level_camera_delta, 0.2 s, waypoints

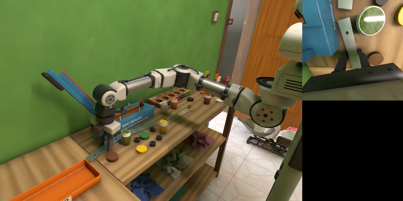R -162 481 596, -6 100 5, 84 8 -53, 34. Base. Camera 495, 2 42 91, 100 -4 0

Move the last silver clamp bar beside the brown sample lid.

R501486499500500500508 B500500500
